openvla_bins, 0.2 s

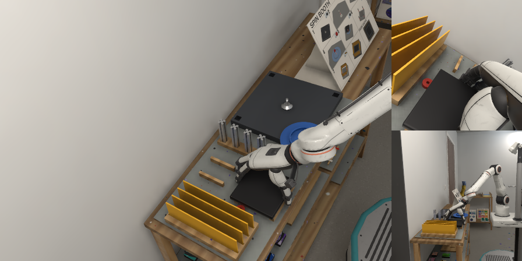R 212 184 1310, 8 72 69, -81 -36 46, 136, tips 21 -16 174, 29 154 174, 6 154 174, -18 152 171, -39 147 146. Base. Camera 1159, -15 -66 -74

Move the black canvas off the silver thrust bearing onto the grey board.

128 128 127 128 128 128 249 128 129 129 128 127 128 128 127 128 128 128 128 128 127 128 128 128 128
